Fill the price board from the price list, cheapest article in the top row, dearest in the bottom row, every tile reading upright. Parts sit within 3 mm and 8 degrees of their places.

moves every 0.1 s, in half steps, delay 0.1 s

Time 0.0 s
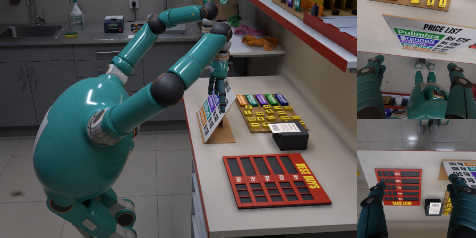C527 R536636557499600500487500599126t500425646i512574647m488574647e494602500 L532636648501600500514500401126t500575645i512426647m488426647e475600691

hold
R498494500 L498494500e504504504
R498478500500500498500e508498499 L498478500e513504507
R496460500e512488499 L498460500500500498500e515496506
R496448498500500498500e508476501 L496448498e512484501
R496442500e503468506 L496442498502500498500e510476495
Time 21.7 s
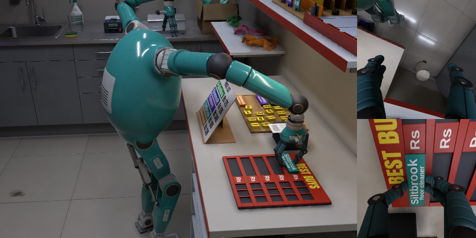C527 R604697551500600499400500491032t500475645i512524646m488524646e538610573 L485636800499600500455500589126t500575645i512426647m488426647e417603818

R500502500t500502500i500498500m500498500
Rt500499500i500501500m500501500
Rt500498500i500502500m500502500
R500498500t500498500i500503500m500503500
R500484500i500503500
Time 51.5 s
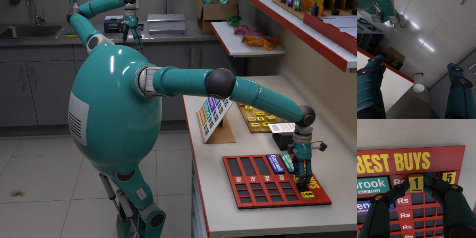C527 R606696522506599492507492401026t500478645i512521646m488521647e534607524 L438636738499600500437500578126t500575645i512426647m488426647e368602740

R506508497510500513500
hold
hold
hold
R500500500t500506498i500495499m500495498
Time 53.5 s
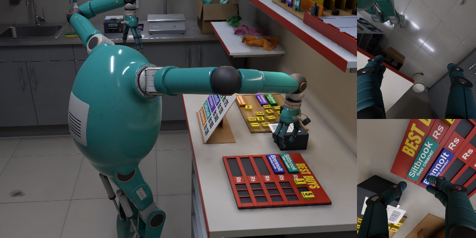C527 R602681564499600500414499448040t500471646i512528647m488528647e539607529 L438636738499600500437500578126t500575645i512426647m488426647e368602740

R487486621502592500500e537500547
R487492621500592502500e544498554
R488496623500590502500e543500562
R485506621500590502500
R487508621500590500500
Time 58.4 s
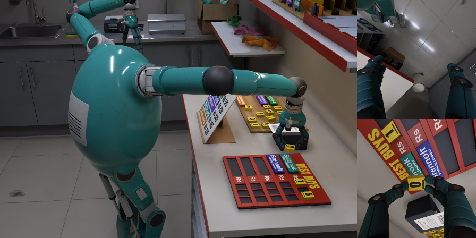C527 R604681548506600503407504536031t500476645i512524646m488524646e532605523 L438636738500600500437500578126t500575645i512426647m488426647e368602740

R514526373501456496500
R510528389501460496500
R510532414500466498500
R508528442500476498500
R505522467500486498500
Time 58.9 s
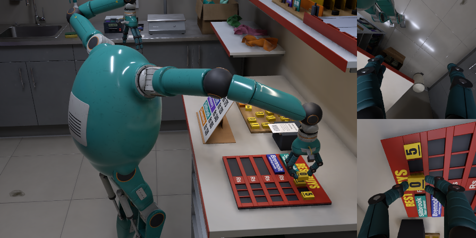C527 R607688516506600507400506499031t500476645i512524646m488524646e533607523 L438636738500600500437500578126t500575645i512426647m488426647e368602740

R502512484500492498500
hold
hold
R500500500
R500502500
R500510500
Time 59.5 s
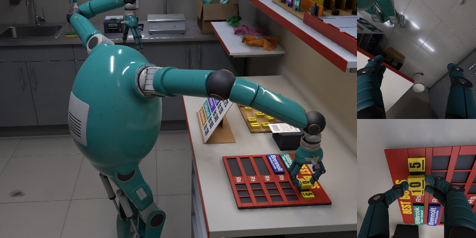C527 R607691512507599508401507492031t500476645i512524646m488524646e535608524 L438636738499600500437500578126t500575645i512426647m488426647e368602740

R498518502498500500500
R498516500
R500512500
R500508498
R497506496498500502500
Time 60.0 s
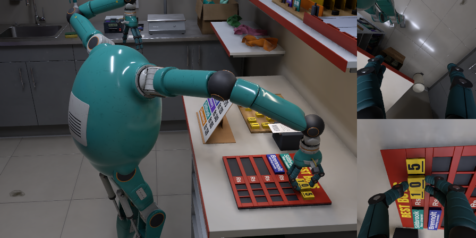C527 R607695512507600507401507492031t500476645i512524646m488524646e536609524 L438636738499600500437500578126t500575645i512426647m488426647e368602740

R500506500491502507500
R503508504484502512500
R502506502488500512500
R502504500495500505500
hold
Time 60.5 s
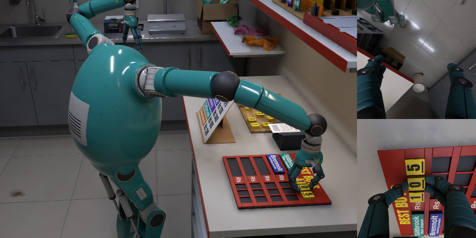C527 R607696512500600499400500492031t500476645i512524646m488524646e539611527 L438636738499600500437500578126t500575645i512426647m488426647e368602740

hold
Rt500507499i500494499m500494499
R500502500t500503500i500498500m500498500
Rt500499500i500501500m500501500
R500496498t500498500i500502500m500502500
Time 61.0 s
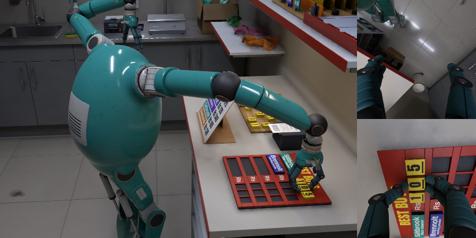C527 R607696512499600499400499492032t500475646i512524647m488524646e539611527 L438636738499600500437500578126t500575645i512426647m488426647e368602740

R500484498t500497500i500503500m500503500
R501470504
R501464532500498500500
R501466563500496500500t500499500
R500468595500496502500
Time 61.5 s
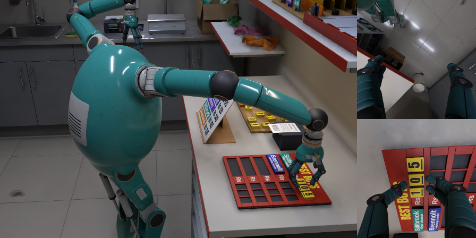C527 R607691514500600498400500492038t500472646i512528647m488528647e538609526 L438636738499600500437500578126t500575645i512426647m488426647e368602740

R499470615500496502500t500499500
R498472628500494500500
R499474632502494500500
R501474631502494500500
R501476631500494500500
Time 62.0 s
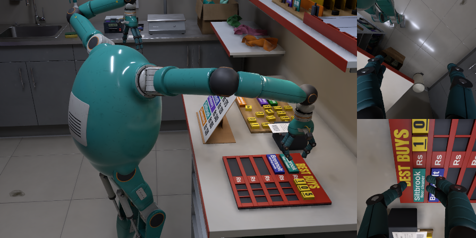C527 R607684541500600498401499488039t500471646i512528647m488528647e538607527 L438636738499600500437500578126t500575645i512426647m488426647e368602740

R499476632500494500500
R499478634502494502500e543502548
R499484634502494502500e545500560 Le500500500
R501492633500494500500
R499502634500496500500
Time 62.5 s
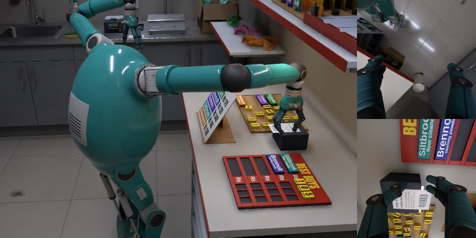C527 R608677581500600500402500482040t500471646i512528647m488528647e548607539 L438636738500600500437500578126t500575645i512426647m488426647e367601740

R501496633502496500500
R499508632502494500500
R499520632502494500500
R500534627500494500500
R499546621500494500500
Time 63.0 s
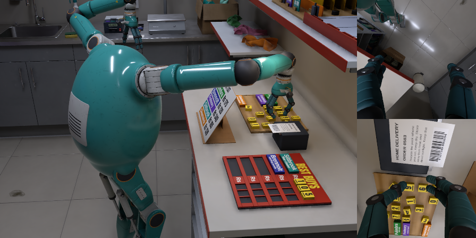C527 R608679614499600500403499477040t500471646i512528647m488528647e560611562 L438636738499600500437500578126t500575645i512426647m488426647e368602740

R499548603e515524591
R500540581502496498500
R500528557
R501522534
R500512514
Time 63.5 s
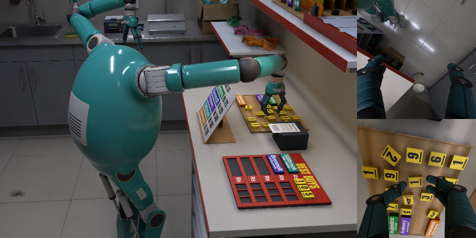C527 R608690642500600500404500473040t500471646i512528647m488528647e564618585 L438636738499600500437500578126t500575645i512426647m488426647e368602740

R501504504
hold
hold
R500512498500498500500
R500522498
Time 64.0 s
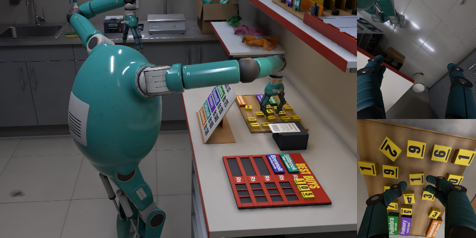C527 R608692645500600500404500473040t500471646i512528647m488528647e564619587 L438636738499600500437500578126t500575645i512426647m488426647e368602740

R498524498
R500520500t500505500i500495500m500496500
R500516500t500506500m500495500
R500510500t500506500i500495500m500495500
Rt500501500i500499500m500499500
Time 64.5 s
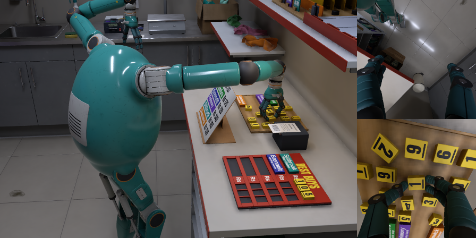C527 R608697645500600500404500472034t500474646i512525647m488525647e564622587 L438636738499600500437500578126t500575645i512426647m488426647e368602740

Rt500504498i500497499m500497499
Rt500508497i500494498m500495498
Rt500510497i500493498m500493498
Ri500493498
hold
R500498500
R500482500
R499464496
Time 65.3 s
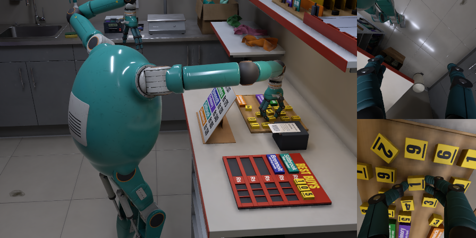C527 R608698645500600500404500472032t500475645i512524646m488524646e564622587 L438636738499600500437500578126t500575645i512426647m488426647e368602740

R498454474502500500500
R494456446502502500500
R492450418502504500500
R489446398502504500500
R488444387502506500500
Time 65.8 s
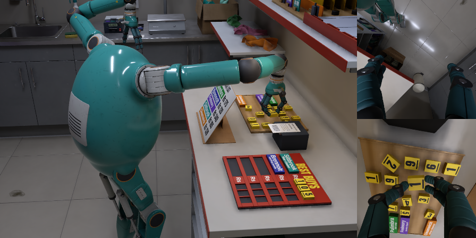C527 R607688637501600501404501473032t500475645i512524646m488524646e563615574 L438636738499600500437500578126t500575645i512426647m488426647e368602740

R487448385502506500500
R487468381502506500500
R486488375502506500500
R485498371502506500500
R485500371502506498500
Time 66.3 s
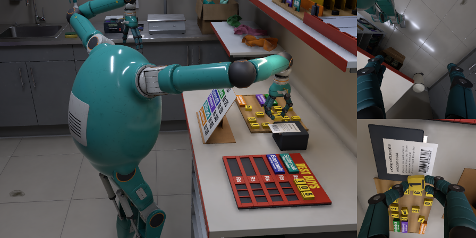C527 R603676602502600503402503479032t500476645i512524646m488524646e552608545 L438636738499600499437500578126t500575645i512426647m488426647e368602740

R486506373502506498500
R488512374502504500500
R488520374502504500500
R487526372500506500500
R486528375502506498500
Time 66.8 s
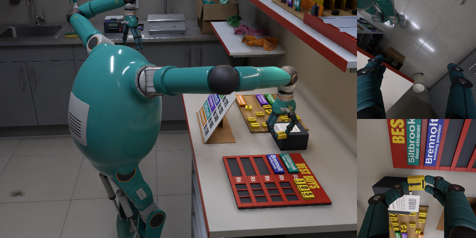C527 R599678567504600506401505484032t500476645i512524646m488524646e535605525 L438636738500600500437500578126t500575645i512426647m488426647e368602740

R486528377502506498500e448496465
R486528375502506498500
R487530381502506498500
R489532397500506498500
R492530420500504500500
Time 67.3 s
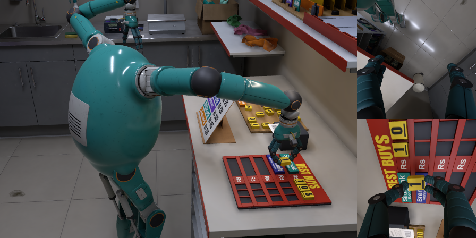C527 R595685533506600507401507490032t500476645i512524646m488524646e522603517 L438636738500600500437500578126t500575645i512426647m488426647e368602740

R494526446500502500500
R497522468500502498500
R498512486
hold
R500500500500500500500
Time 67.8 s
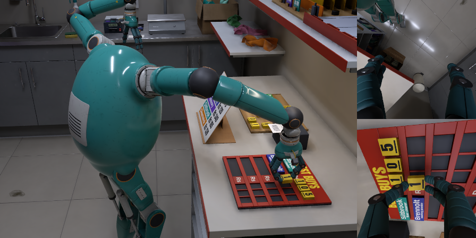C527 R593692520507599507401508492032t500476645i512524646m488524646e521603516 L438636738499600500437500578126t500575645i512426647m488426647e368602740

hold
hold
R500508502502502500500
R500516502
R500516500
R500512500
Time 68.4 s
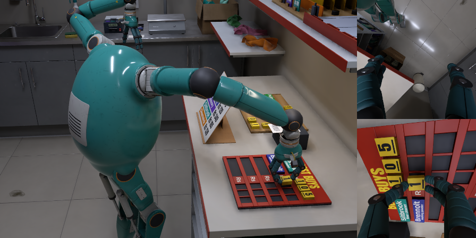C527 R594694520508599508401508493032t500476645i512524646m488524646e522604516 L438636738499600500437500578126t500575645i512426647m488426647e368602740

R498508498
R497504496498500500500
R500506500490502503500
R503508504485502506500
R503506504489500506500
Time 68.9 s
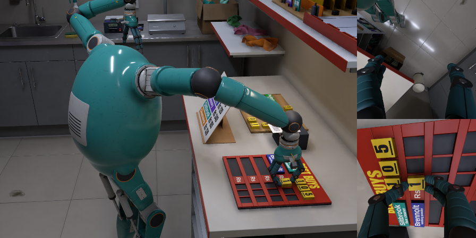C527 R593696520506600503400506493031t500475645i512524646m488524646e523604517 L438636738500600500437500578126t500575645i512426647m488426647e368602740

hold
hold
hold
R498502500t500504499i500497499m500497499
Rt500501500i500499500m500499500
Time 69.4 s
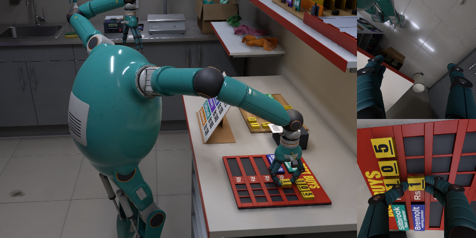C527 R593696520504600500400504493032t500475645i512524646m488524646e525604518 L438636738499600500437500578126t500575645i512426647m488426647e368602740

R500500500t500499500i500501500m500502500
R500496500t500497500i500503500m500503500
R500484500i500503500m500503500
R501470504500498500500
R508466525500484500500t500499500
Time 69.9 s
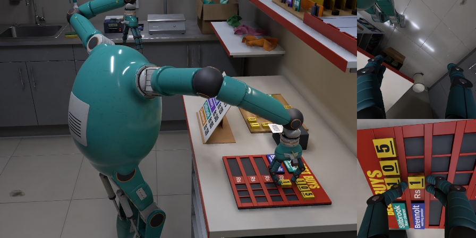C527 R593694520504600500400504493038t500472646i512527647m488527646e524604518 L438636738499600500437500578126t500575645i512426647m488426647e368602740

R516466554500466500500t500499500i500501500
R522466584498448500500
R527466601498436502500
R530466611500430502500
R533468614500428500500
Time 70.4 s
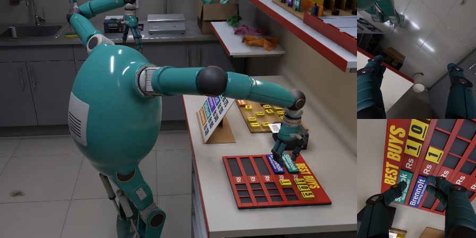C527 R599685540503600501412503452040t500471646i512528647m488528646e527604520 L438636738499600500437500578126t500575645i512426647m488426647e368602740

R533468614500428500500
R531468615498430500500
R531472617498430500500e559508558
R533478616500430500500e560504568
R533482618500428500500
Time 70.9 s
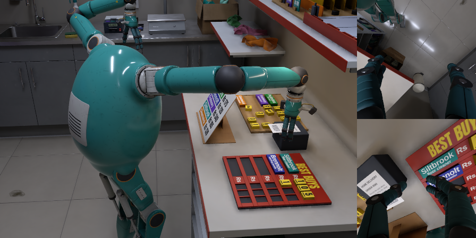C527 R608677571501600502462502408040t500471646i512528647m488528646e542607531 L438636738499600500437500578126t500575645i512426647m488426647e368602740

R531492617498428500500
R533496618498430500500
R534498620500430500500
R532500621500428498500
R531504619500428498500
